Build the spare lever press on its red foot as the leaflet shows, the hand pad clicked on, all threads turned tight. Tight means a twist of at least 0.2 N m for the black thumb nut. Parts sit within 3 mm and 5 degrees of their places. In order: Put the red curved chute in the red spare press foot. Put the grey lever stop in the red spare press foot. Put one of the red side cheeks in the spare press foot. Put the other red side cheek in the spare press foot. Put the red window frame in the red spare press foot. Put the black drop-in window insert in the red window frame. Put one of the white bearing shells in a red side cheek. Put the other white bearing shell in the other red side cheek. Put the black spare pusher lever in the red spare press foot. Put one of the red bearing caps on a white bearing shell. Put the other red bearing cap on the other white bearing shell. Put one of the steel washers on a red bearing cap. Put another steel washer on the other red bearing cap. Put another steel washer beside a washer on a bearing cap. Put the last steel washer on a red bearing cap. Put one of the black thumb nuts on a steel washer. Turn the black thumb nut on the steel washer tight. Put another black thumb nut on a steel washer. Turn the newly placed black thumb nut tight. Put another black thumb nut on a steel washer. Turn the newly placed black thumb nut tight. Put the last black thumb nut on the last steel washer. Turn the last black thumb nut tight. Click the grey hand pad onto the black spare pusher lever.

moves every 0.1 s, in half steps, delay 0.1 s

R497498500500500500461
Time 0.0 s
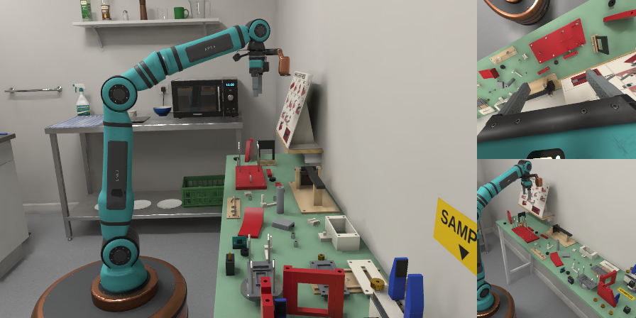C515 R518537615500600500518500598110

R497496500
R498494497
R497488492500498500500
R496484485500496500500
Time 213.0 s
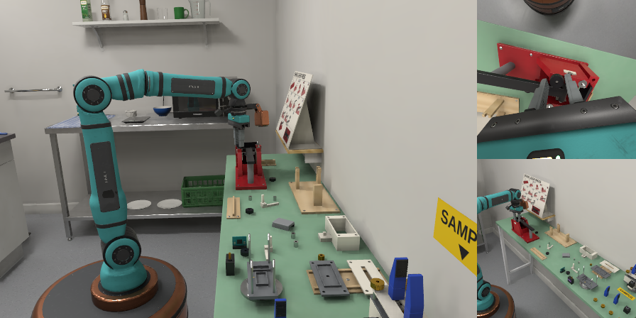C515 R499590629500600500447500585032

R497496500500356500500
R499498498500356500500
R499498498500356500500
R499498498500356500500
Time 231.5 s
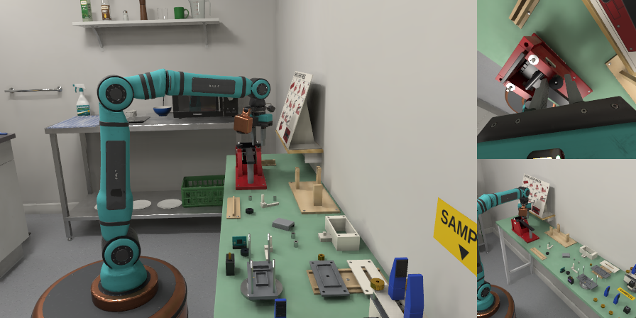C515 R519590630500600500593500463032

R499498498500356500500
R499498498500356500500
R497498500500356500500
R497496500500356500500
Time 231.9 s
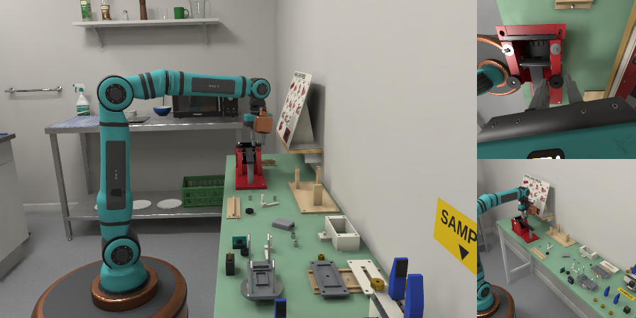C515 R519591630500600500592500540032

R496496498500356500500
R498496497502356499500
R498498497502356499500
R499498498502356499500
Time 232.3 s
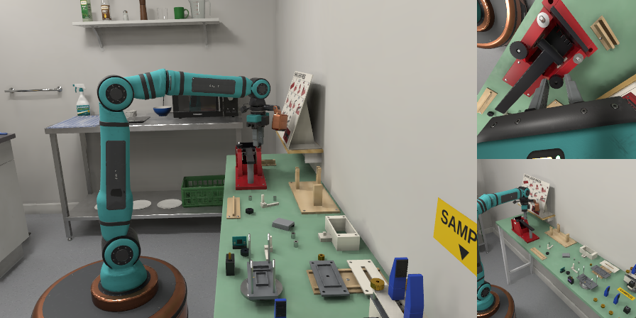C515 R519590630500600500546501589032

R497498500500354500500
R497496500500354500500
R497496500500356500500
R498496497500356500500
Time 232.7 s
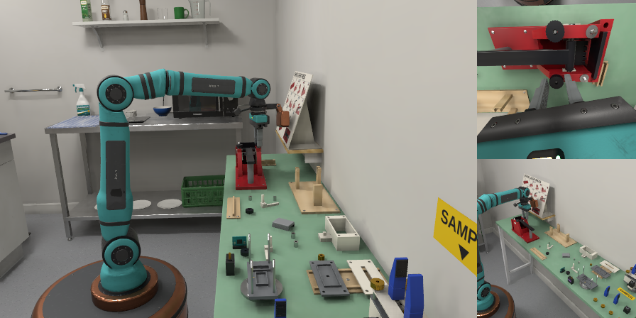C515 R519590630500600500469500595032

R498496497500356500500
R498498497500356500500
R499498498500356500500
R499498498500356500500
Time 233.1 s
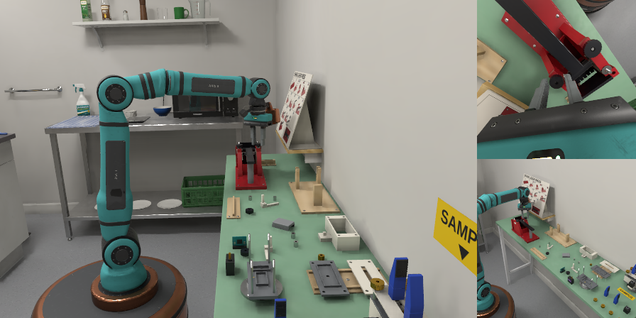C515 R519590630500600500411500545032

R499498498501356502500
R499496498501356502500
R499496498500356500500
R497496500500356500500
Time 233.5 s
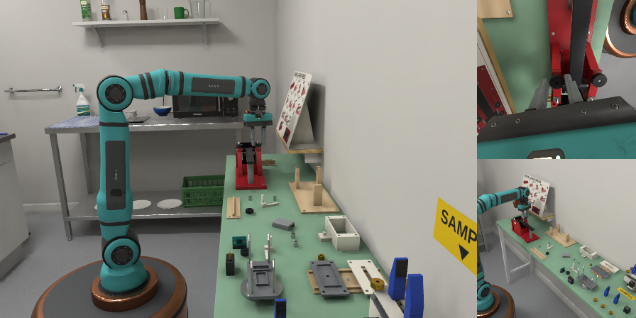C515 R519590630500600500408500460032

R496498498500356500500
R496498498498362501500
R499498498498400501500
R499498498500442500500
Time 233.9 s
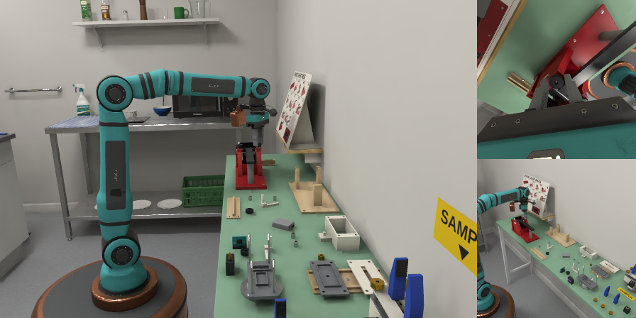C515 R519590630500600500454500411032

R499498498500476500500
hold
hold
R497496500
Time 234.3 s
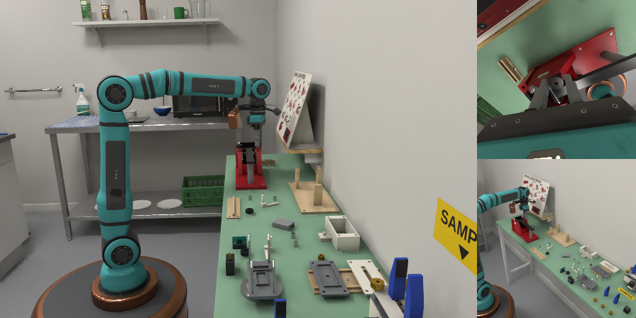C515 R519590630500600500478500402032

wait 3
R497496500
hold
hold
R498498497500544500468
R498498497500588500500
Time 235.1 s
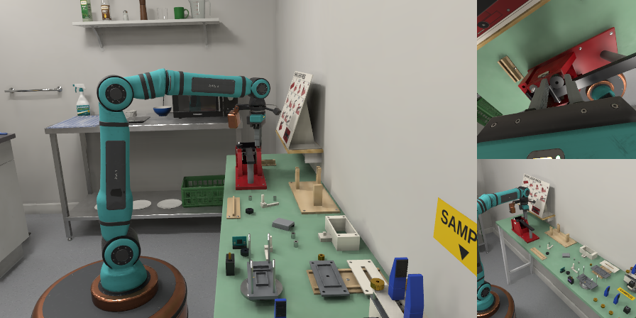C515 R519590630500600500477500403032

R498498497500624500500
R497498500500638500500
R497498500502642499500
R497498500502644499500
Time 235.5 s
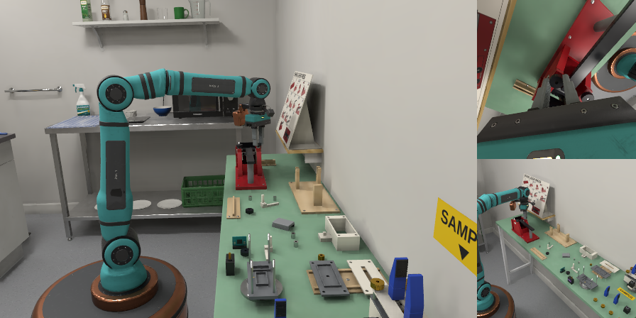C515 R519590630500600500418500442025

R497498500500644500500
R497498500500644500500
R497498500500644500500
R497498500502644499500
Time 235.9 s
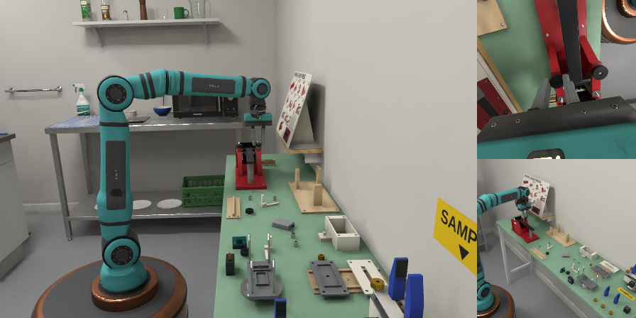C515 R519590630499600500400499507025

R497498500502644499500
R497498500500644500500
R497498500500644500500
R497498500500646500500
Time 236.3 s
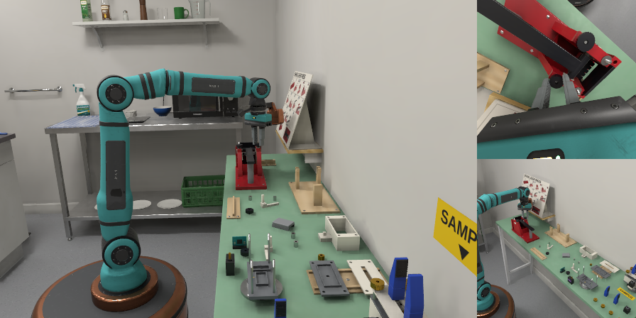C515 R519590630499600500442500582025

R497498500499646498500
R497498500500644500500
R497498500500644500500
R497498500500644500500
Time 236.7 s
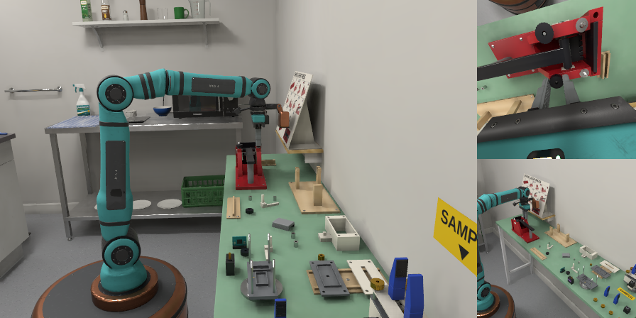C515 R519590630500600500507500600025

R497498500500644500500
R497498500500644500500
R497498500500644500500
R497498500500646500500
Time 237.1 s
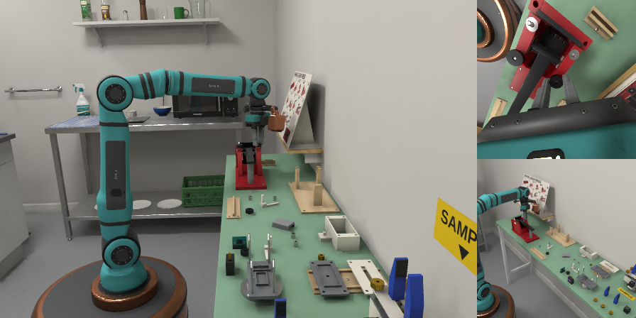C515 R519590630500600500576500565025

R497498500500646500500
R497498500500644500500
R497498500500644500500
R497498500500644500500
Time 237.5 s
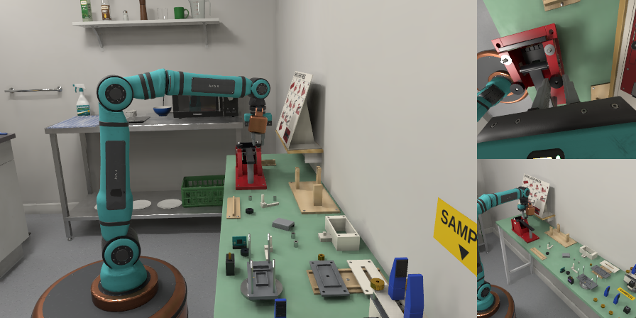C515 R519590630500600500600500492025

R497498500500644500500
R497498500500638500500
R497498500500602500500
hold
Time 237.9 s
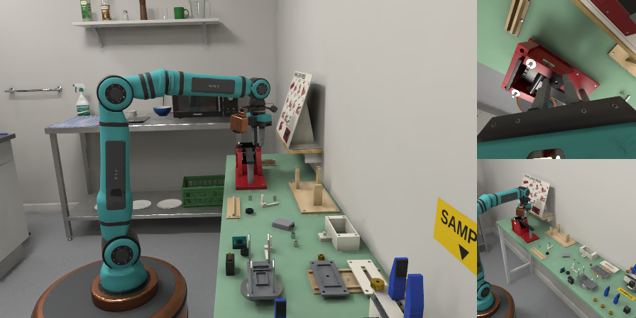C515 R519590630500600500561500421025

hold
hold
hold
hold
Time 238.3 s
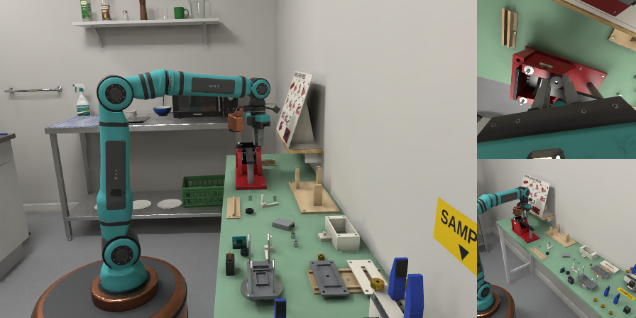C515 R519590630500600500553500415025

R497498500500456500510
R497498500500412500507
R499496498500376500500
R499496498500362500500
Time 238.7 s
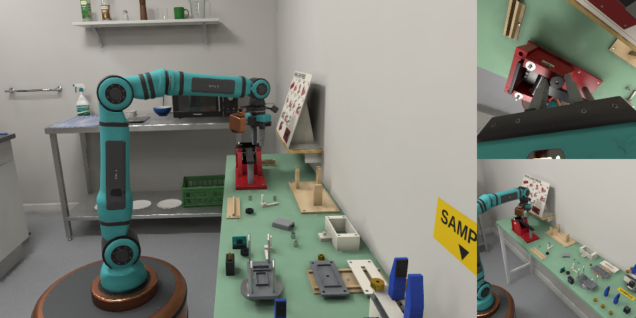C515 R519590630500600500573500431032

R499496498500358500500
R497498500499356498500
R496498498499356498500
R496496498500356500500
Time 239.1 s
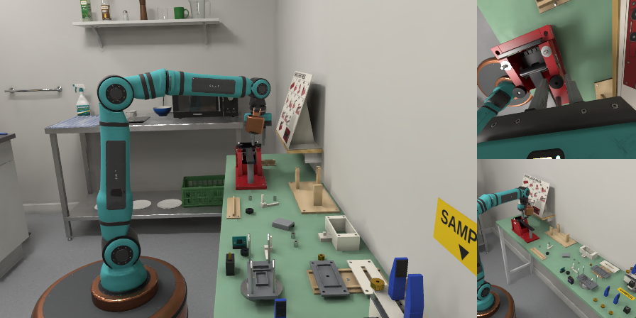C515 R519590630500600500600500501032

R498496497500356500500
R499496498500356500500
R499498498502356499500
R497498500502356499500
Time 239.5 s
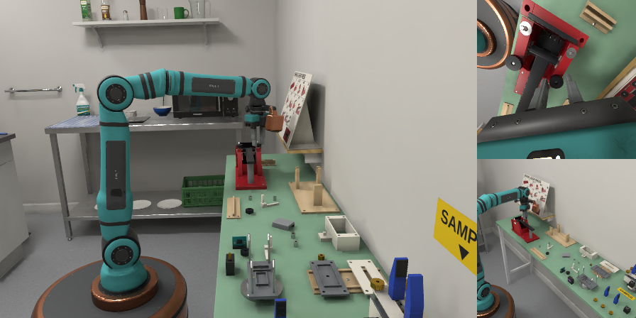C515 R519590630500600500570501571032

R498498497502356499500
R498496497500356500500
R498496497500356500500
R497496500500356500500
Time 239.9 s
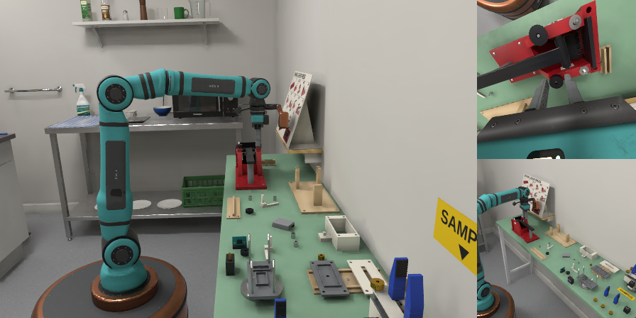C515 R519590630500600500499500600032

R497498500500356500500
R497496500500356500500
R499498498500356500500
R498496497500356500500
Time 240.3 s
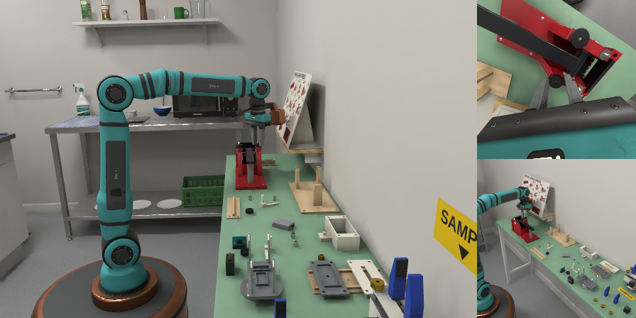C515 R519590630500600500429500570032

R498498497500356500500
R498496497501356502500
R499498498501354502500
R499498498501354502500
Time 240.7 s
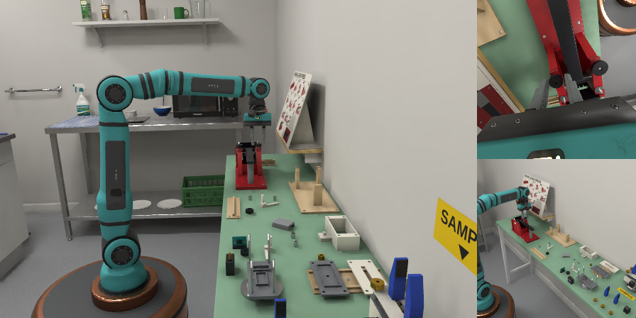C515 R519590630500600500401500489032

R499498498500356500500
R497496500500356500500
R497496500500356500500
R497496500500362500500
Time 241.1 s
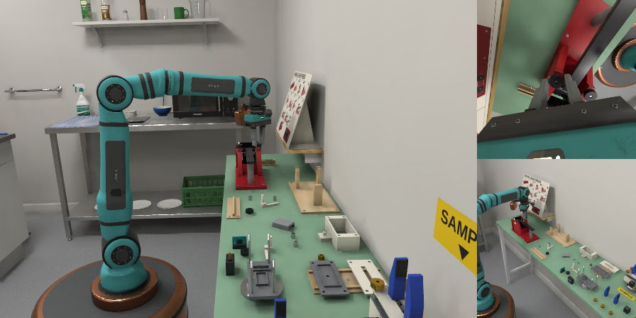C515 R519590630500600500430500429032

R499498498500400500500
R499498498500442500500
hold
hold
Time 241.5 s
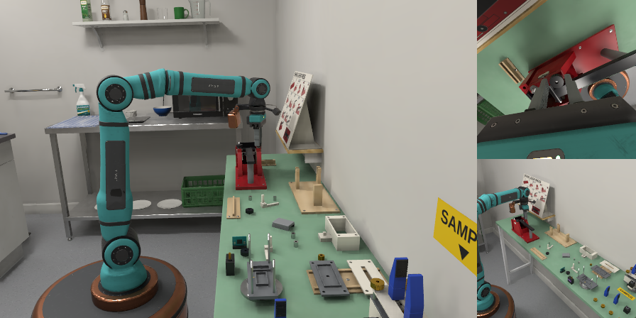C515 R519590630500600500476500403032

hold
hold
R496496498500544500468
R496496498500588500500
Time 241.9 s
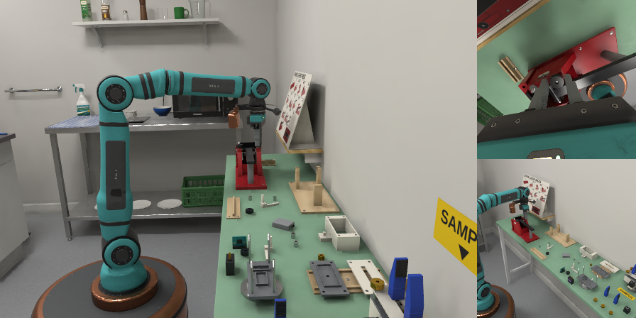C515 R519590630500600500477500403032

R498496497500624500500
R497496500500638500500
R497496500500642500500
R497496500500644500500
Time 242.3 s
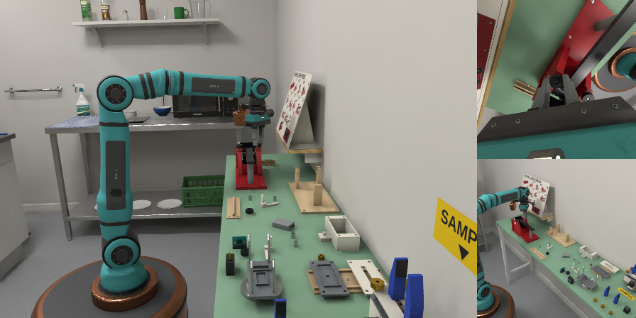C515 R519590630500600500418500443025

R497496500500644500500
R497496500500644500500
R497496500500644500500
R497496500500644500500
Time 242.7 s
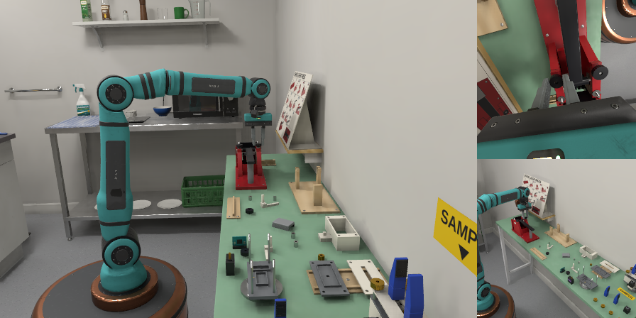C515 R519590630500600500400500508025

R497496500500644500500
R497496500502644499500
R497496500502644499500
R497496500500644500500
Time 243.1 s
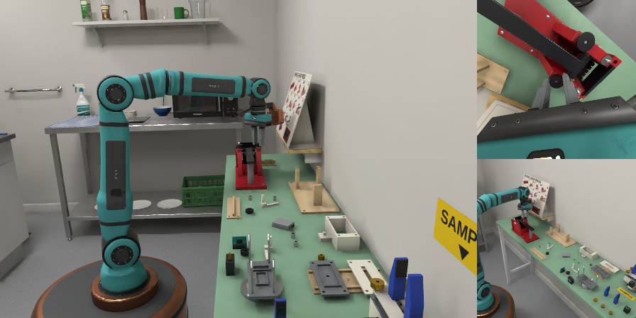C515 R519590630500600500443500582025

R497496500500644500500
R497496500500644500500
R497496500500644500500
R497496500500644500500
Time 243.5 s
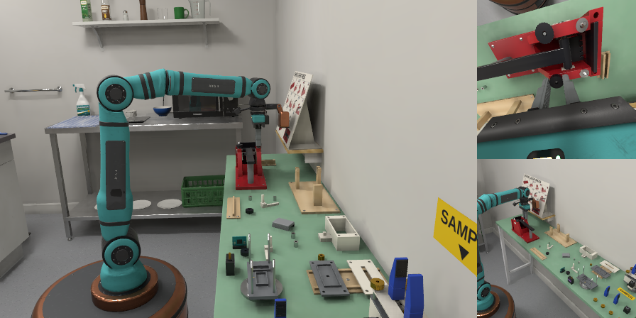C515 R519590630500600500507500600025

R497496500500646500500
R497496500500646500500
R497496500500644500500
R497496500500644500500
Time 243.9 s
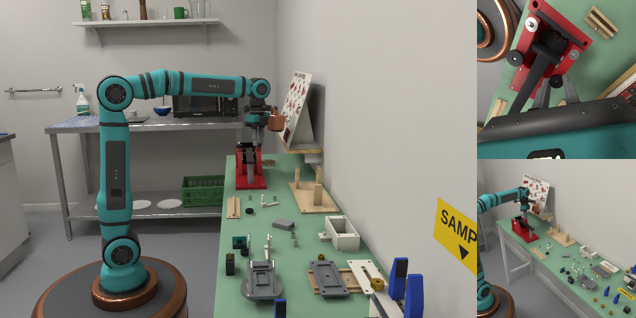C515 R519590630500600500576500565025

R497496500500644500500
R497496500500644500500
R497496500500644500500
R497496500500644500500
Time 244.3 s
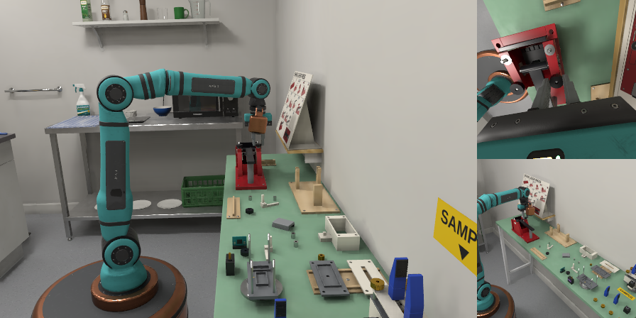C515 R519590630500600500600500492025

R497496500500644500500
R497496500500638500500
R497496500500602500500
hold
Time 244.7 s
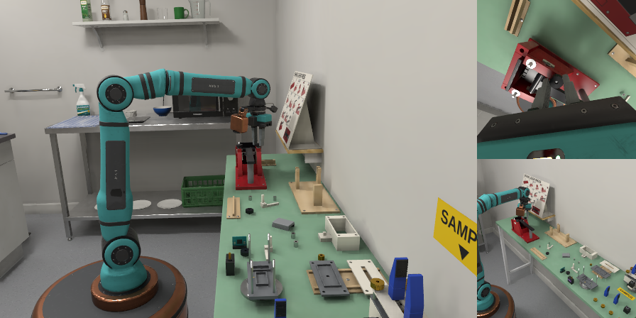C515 R519590630500600500562500421025

hold
hold
hold
hold
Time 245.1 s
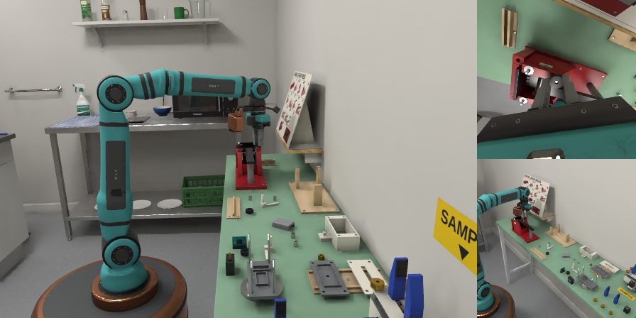C515 R519590630500600500553500415025

R497496500500456500510
R497496500500412500507
R499496498500376500500
R499498498500362500500
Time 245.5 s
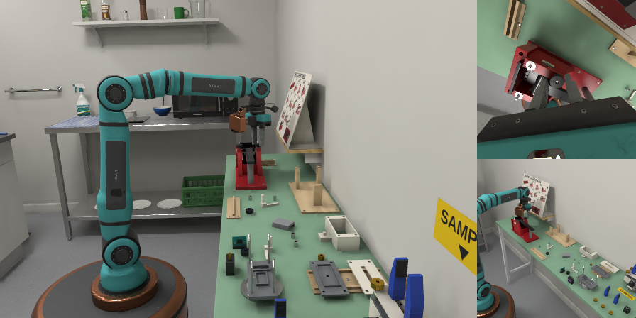C515 R519590630500600500579500438032

R499498498500358500500
R496498498500356500500
R496498498499356498500
R496498498500356497500
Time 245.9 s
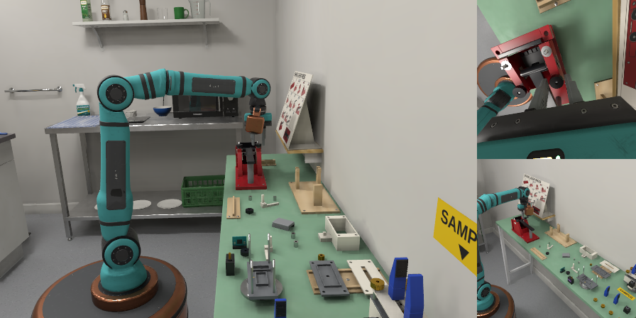C515 R519590630499600500600501501032

R499496498502356499500
R499496498500356500500
R499496498500356500500
R497498500500356500500
